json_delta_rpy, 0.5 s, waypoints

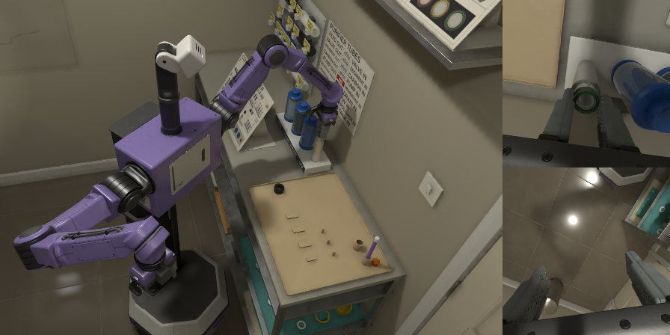R 380 -408 401, 0 0 -100, 0 100 0, 94. L 328 602 204, 0 0 -100, -79 61 0, 31. Base. Camera 818 -725 1366, -37 59 -72, 81 59 7

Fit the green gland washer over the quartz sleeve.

{"right": {"position": {"x": -0.2, "y": 0.0, "z": -0.1}}, "left": {"position": {"x": -0.3, "y": 0.3, "z": -6.5}, "rotation": {"roll": 0.0, "pitch": -0.2, "yaw": 0.2}, "grip": 0.31}}
